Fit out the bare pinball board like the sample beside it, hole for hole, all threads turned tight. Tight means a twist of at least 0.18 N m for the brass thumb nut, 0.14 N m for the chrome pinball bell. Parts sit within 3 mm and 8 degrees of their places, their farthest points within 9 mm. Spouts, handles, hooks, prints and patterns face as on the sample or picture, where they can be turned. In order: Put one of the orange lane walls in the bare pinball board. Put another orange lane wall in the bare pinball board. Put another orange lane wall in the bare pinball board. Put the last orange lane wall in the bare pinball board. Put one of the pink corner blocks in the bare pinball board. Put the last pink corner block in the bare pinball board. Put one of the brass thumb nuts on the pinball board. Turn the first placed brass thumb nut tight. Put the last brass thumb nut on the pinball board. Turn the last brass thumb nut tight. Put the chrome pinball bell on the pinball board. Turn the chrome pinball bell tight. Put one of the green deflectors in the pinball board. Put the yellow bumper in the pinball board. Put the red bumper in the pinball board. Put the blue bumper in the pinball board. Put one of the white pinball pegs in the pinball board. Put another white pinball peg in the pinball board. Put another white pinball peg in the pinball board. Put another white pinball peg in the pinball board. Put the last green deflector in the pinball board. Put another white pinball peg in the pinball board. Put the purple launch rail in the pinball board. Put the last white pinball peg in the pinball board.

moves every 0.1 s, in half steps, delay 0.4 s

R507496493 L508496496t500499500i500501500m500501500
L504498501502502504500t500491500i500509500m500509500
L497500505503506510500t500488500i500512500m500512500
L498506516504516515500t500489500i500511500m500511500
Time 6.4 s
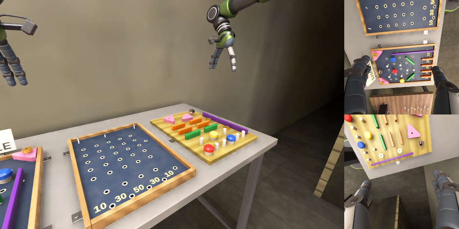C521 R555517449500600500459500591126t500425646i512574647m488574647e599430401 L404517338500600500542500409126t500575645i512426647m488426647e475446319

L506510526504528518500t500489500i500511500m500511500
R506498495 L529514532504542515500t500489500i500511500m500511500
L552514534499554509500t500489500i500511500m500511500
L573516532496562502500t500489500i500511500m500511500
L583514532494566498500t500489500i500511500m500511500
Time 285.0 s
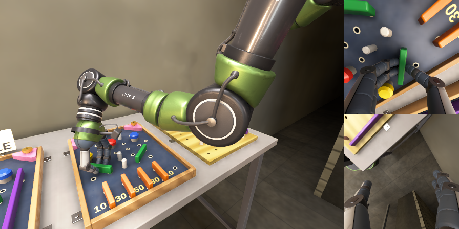C521 R601538459500600500496500600126t500425646i512574647m488574647e623452399 L440580348502600505482505402012t500515644i512486646m488486646e517525318

L499460502502500504500t500503501i500498500
L493444510506496509500i500498501m500498501
L490442532514490522500t500502501m500499500
L491452557522480535500
L507470583530472541500
L530484600538464537500
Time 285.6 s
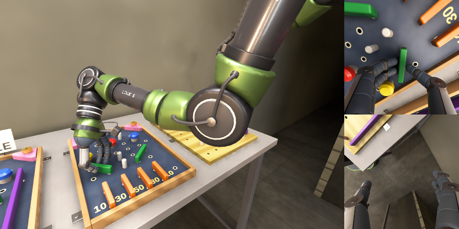C521 R601538459500600500496500600126t500425646i512574647m488574647e623452399 L440577349502600505482505402018t500518645i512482646m488482646e517525318

L557492606540462526500
L579496607544462514500
L600498605543464501500
L615500601543466491500
L630500600542468483500
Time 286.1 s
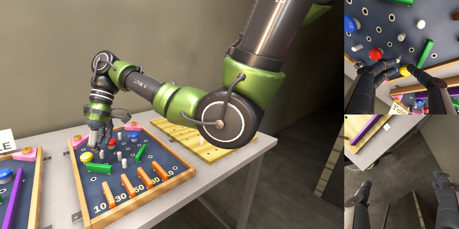C521 R601538459500600500496500600126t500425646i512574647m488574647e623452399 L439568363476595520495519402022t500520646i512481647m488481647e522527318

L639500598541468477500
L652500593538470468500
L662498586532472461500
L673500574524472453500
L681498559516472450500
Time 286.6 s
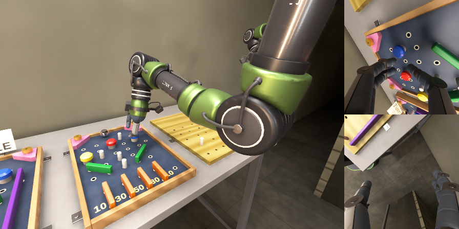C521 R601538459500600500496500600126t500425646i512574647m488574647e623452399 L460567387465585540521549415022t500520646i512481647m488481647e531528315

L684498545507472449500
L685496530500472448500
L680496519491470450500
L676494512487470452500
L668494501480468456500
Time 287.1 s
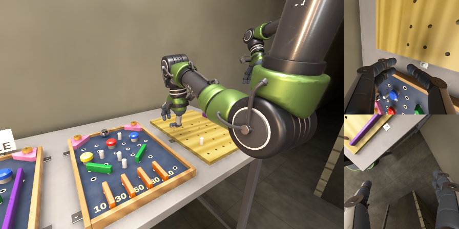C521 R601538459500600500496500600126t500425646i512574647m488574647e623452399 L492567405475582551550556434022t500520646i512481647m488481647e536529312

L659496493473466462500
L650498486468464470500
L639500483464462475500
L623502475460462484500
L604506464457464492500
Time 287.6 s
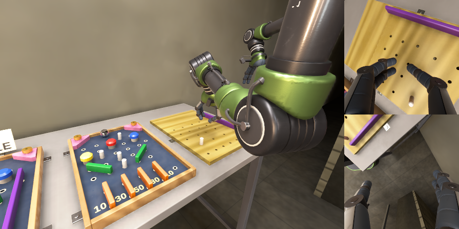C521 R601538459500600500496500600126t500425646i512574647m488574647e623452399 L536567411496590543583527450022t500520646i512481647m488481647e538529312

L573516463463472501500
L545528468472480502500
L520546475480490503500
L505558479489496502500
L499552487494498501500
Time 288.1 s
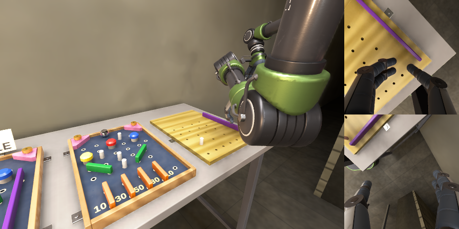C521 R601538459500600500496500600126t500425646i512574647m488574647e623452399 L566567406503599516596501473022t500520646i512481647m488481647e540528317

L497536493
L498518499500500500500
hold
L501500498
hold
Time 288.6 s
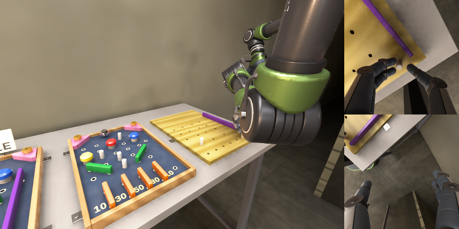C521 R601538459500600500496500600126t500425646i512574647m488574647e623452399 L571577401500600500598500482022t500520646i512481647m488481647e541528318

hold
L500496497t500495500i500505500m500505500
L498494499
Lt500495500i500505500
Lt500495500i500506500m500505500
Lt500495500i500505500m500505500
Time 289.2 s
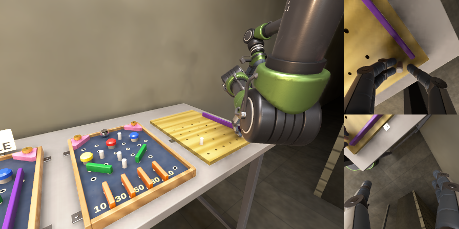C521 R601538459500600500496500600126t500425646i512574647m488574647e623452399 L571580401500600500598500482022t500520646i512481647m488481647e541528318

Lt500495500i500506500m500505500
Lt500495500i500506500m500505500
L501498498t500500499i500506500m500505500
L501494498t500500499i500506499m500506499
L501484498t500496499i500503499m500502499
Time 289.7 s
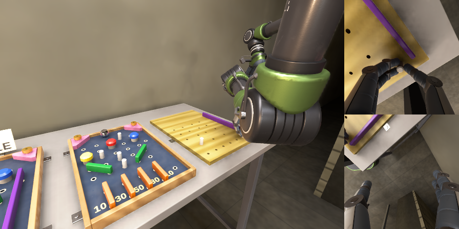C521 R601538459500600500496500600126t500425646i512574647m488574647e623452399 L571579401500600500598500482008t500513646i512488647m488488647e541528318

L501462498t500491497i500504498m500503498
L497442498500498500500t500488496i500507496m500506497
L480432493500496500500i500509496m500508497
L458434490500490500500m500509496
L427450485499484502500
L403470481499478502500
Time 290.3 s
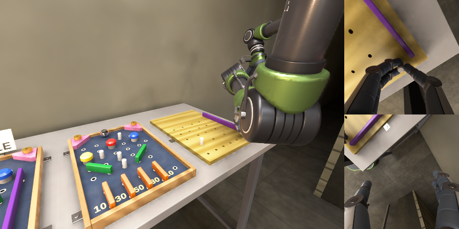C521 R601538459500600500496500600126t500425646i512574647m488574647e623452399 L571576401500600500598500482003t500512646i512492648m488491647e541528318

L384488477500474503500
L378496475500472503500
L374498474502472504500
L375498475502472504500
L376500474502472504500
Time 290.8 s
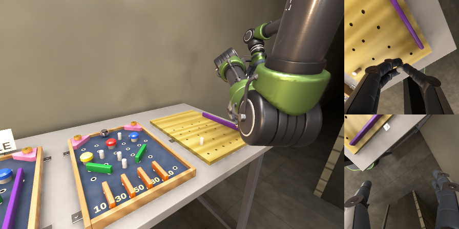C521 R601538459500600500496500600126t500425646i512574647m488574647e623452399 L562565399500600500599500489001t500510646i512492647m488491647e539528316

L375500475502470504500
L374500474502470504500
L374498474502472504500
L375498475502472504500
L375498475501472506500
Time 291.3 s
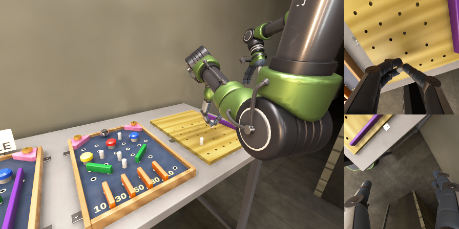C521 R601538459500600500496500600126t500425646i512574647m488574647e623452399 L532564394499600501599501513001t500510646i512492647m488491647e538529310

L375500475501470506500
L375500475501472506500
L374498477499472504500
L374498477498472503500
L375498475498470503500
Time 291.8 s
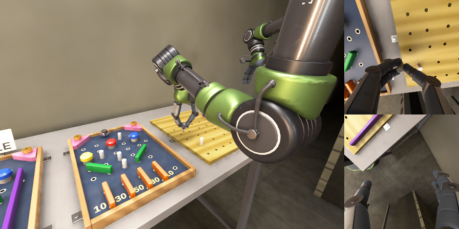C521 R601538459500600500496500600126t500425646i512574647m488574647e623452399 L504564388497600502594502535001t500510646i512492647m488491647e535529311

L378500475496470502500
L389508477494474501500
L403520481494478498500
L432540486496484499500
L460552491498490499500
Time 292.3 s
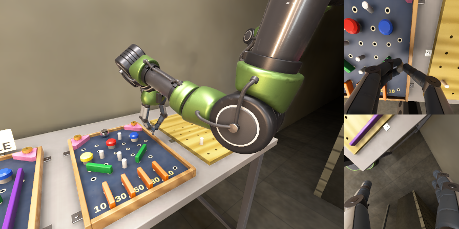C521 R601538459500600500496500600126t500425646i512574647m488574647e623452399 L475564383495600501584504554001t500510646i512492647m488491647e526527316

L485546494
L497530498
L501514498
hold
hold
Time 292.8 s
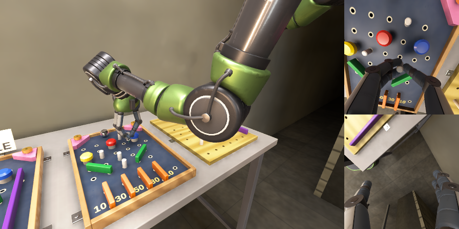C521 R600538459500600500496500600126t500425646i512574647m488574647e623452399 L455570379496600496574505567001t500510646i512492647m488491647e516525321

hold
hold
L502502497503500500500
L502506497
L502508497504500498500
L502510497503500500500m500507497
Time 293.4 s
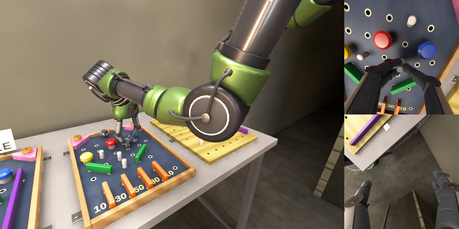C521 R601538459500600500496500600126t500425646i512574647m488574647e623452399 L455575379496600497574505567001t500510646i512492647m488491647e516525321

L502510497
L502510497
L502510497
L501512498
L501514498
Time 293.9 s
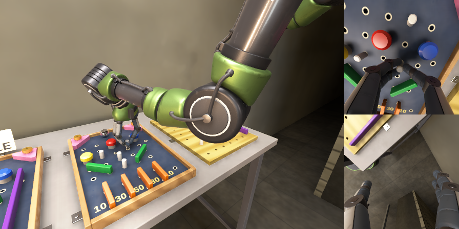C521 R601538459500600500496500600126t500425646i512574647m488574647e623452399 L455577379497600499574503567001t500510646i512492647m488491647e516525320

L502516497
L502516497
L502516497
L501498498
hold
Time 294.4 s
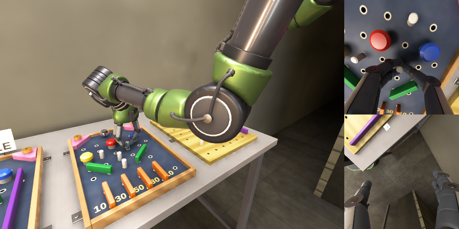C521 R601538459500600500496500600126t500425646i512574647m488574647e623452399 L455578379496600499574503567001t500510645i512492647m488492646e516525320

hold
hold
L502498497
hold
Lt500493497i500506497m500505498
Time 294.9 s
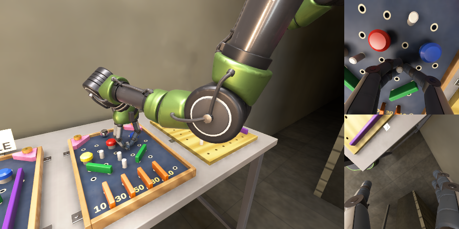C521 R601539459500600500496500600126t500425646i512574647m488574647e623453399 L455579379497600499574503567001t500510645i512492647m488492646e516525320

L502498497t500498499i500502499m500502499
L502496497t500501500i500499500m500499500
Lt500502500i500498500m500498500
Lt500503500i500497500m500496500
Lt500504500i500495500m500495500
Lt500507500i500491500m500492500
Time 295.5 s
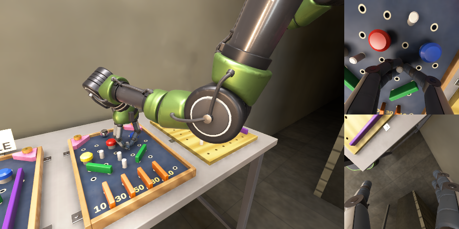C521 R601538459500600500496500600126t500425646i512574647m488574647e623452399 L455579379497600499574503567002t500511646i512492647m488491646e516525320

Lt500505500i500491499
Lt500501500i500497500m500499500
L501492498t500503500i500496500m500497500
L501484498i500498500
L503466500
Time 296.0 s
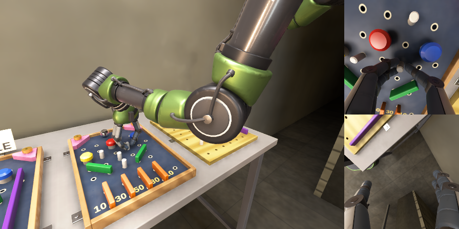C521 R601538459500600500496500600126t500425646i512574647m488574647e623452399 L455579379497600499574503567014t500517646i512486647m488485646e516525320

L509448501
L526442511
L548452522500502500500
L577470537
L599486548501504498500
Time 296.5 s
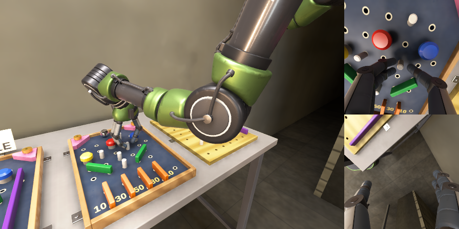C521 R601538459500600500496500600126t500425646i512574647m488574647e623452399 L455575379497600499574503567022t500520646i512481647m488481646e516525320

L613494555501504498500
L618498559501506498500
L619498560
L619498560501504498500
L619498560502504497500
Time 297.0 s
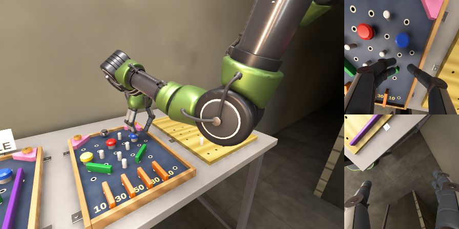C521 R601538459500600500496500600126t500425646i512574647m488574647e623452399 L469568386497600499575503566023t500521646i512481647m488481646e521526320

L619498560502504497500
L619498560501504498500
L620500558501504498500
L620498558501504498500
L619498560502504497500
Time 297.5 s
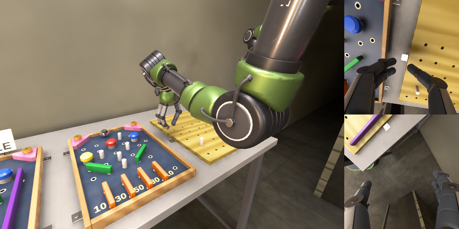C521 R601538459500600500496500600126t500425646i512574647m488574647e623452399 L495567400497600499577503564023t500521646i512481647m488481646e529528319

L619498560502504497500
L619498560502506497500
L618498559
L618498559501504498500
L614498556501504498500
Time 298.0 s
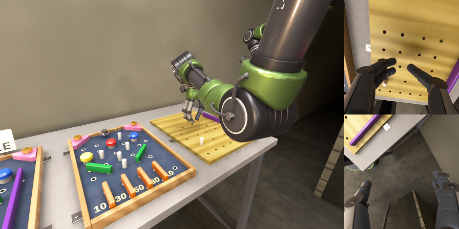C521 R601538459500600500496500600126t500425646i512574647m488574647e623452399 L519568413498600499579502561023t500521646i512481647m488481646e533527322

L608498555501504498500
L589506544501504498500
L562518529
L534538514
L515554506
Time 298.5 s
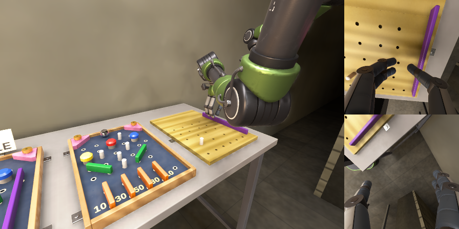C521 R601538459500600500496500600126t500425646i512574647m488574647e623452399 L547568428499600499581501558023t500521646i512481647m488481646e537525331

L506554499
L500540497
L500522497
hold
hold
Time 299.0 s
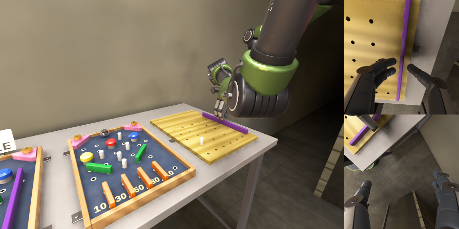C521 R601538459500600500496500600126t500425646i512574647m488574647e623452399 L558575434500600499582501557023t500521646i512481647m488481646e540523337

hold
Lt500498500i500502500m500501500
Lt500494500i500505500m500505500
hold
L500498500t500494500i500505500m500505500
Lt500494500i500505500m500505500
Lt500494500i500505500m500505500
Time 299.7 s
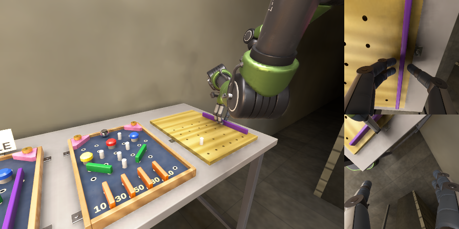C521 R601538459500600500496500600126t500425646i512574647m488574647e623452399 L558579434500600500582500557023t500520646i512481647m488481646e540524337

Lt500494500i500505500m500505500
Lt500497499i500501500m500501500
Lt500489494i500508496m500508496
Lt500481489i500515493m500514493
Lt500477487i500519491m500518491
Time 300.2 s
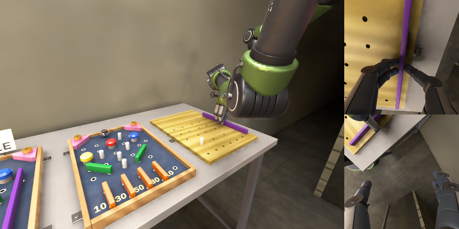C521 R601538459500600500496500600126t500425646i512574647m488574647e623452399 L558579434500600500582500557008t500512646i512487647m488487647e540523337

L501494498t500479489
L502486497m500518492
L501466496t500480489
L498446496
L486432488
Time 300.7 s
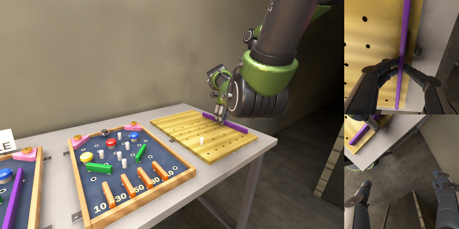C521 R601539459500600500496500600126t500425646i512574647m488574647e623452399 L558579434500600500582500557004t500509645i512488647m488488646e540523337

L473428476
L448442456
L426464438499500502500
L409484424498500503500
L403494419
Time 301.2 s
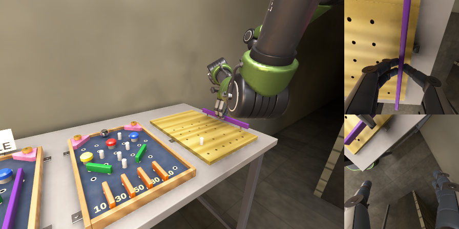C521 R601538459500600500496500600126t500425646i512574647m488574647e623452399 L557571433500600500582500557004t500509644i512488646m488488646e540524337

L401498418498500503500
L400500417498500503500
L402498416497500505500
L400498417
L401498418
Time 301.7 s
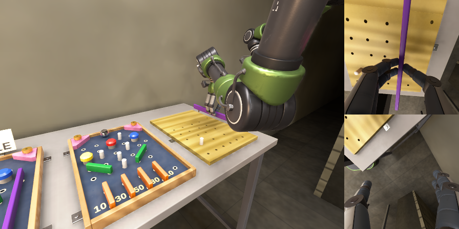C521 R601538459500600500496500600126t500425646i512574647m488574647e623452399 L541564420499600500582501557004t500509644i512488646m488488646e537527326

L400500417496500502500
L400500417495500504500
L400498417497500505500
L400498417497500505500
L401498418
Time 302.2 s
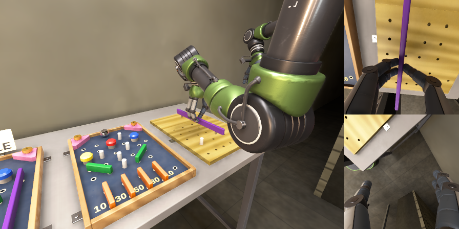C521 R601538459500600500496500600126t500425646i512574647m488574647e623452399 L521564404497600498582503557004t500509644i512488646m488488646e536529314

L406506421498500503500
L416518428498500503500
L436536445
L458550466498500503500
L480550483t500481490i500519491m500519491
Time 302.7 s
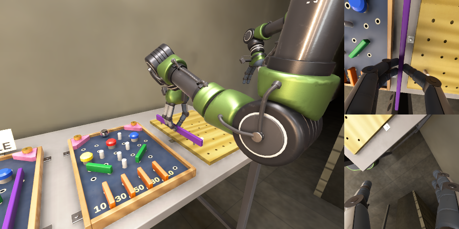C521 R601538459500600500496500600126t500425646i512574647m488574647e623452399 L496564383495600497582506557004t500509644i512488646m488488646e536529309

L495538494
L500520497
hold
hold
hold
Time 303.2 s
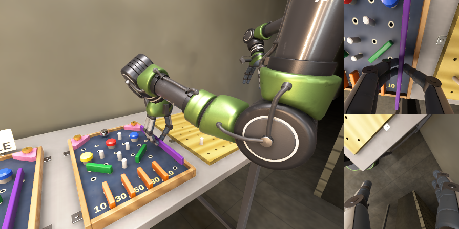C521 R601538459500600500496500600126t500425646i512574647m488574647e623452399 L483572372494600496582507557004t500509644i512488646m488488646e536529308

hold
L503500500504500498500
L504500501506500495500
L504504501
L503508500
L501510498
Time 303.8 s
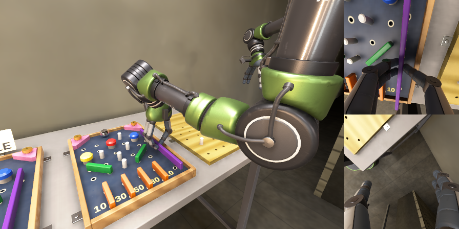C521 R601538459500600500496500600126t500425646i512574647m488574647e623452399 L482574372493600495582508557004t500509645i512488646m488488646e536529308

L501512498
L502512497
L504512498
L503512500
L503514500
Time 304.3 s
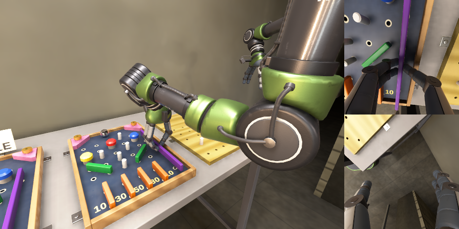C521 R601538459500600500496500600126t500425646i512574647m488574647e623452399 L483576373496600498582505557004t500509645i512488646m488488646e536529308

L501518498
L501520498
L501520498
L503520500
L503524500t500479489i500517493m500517493
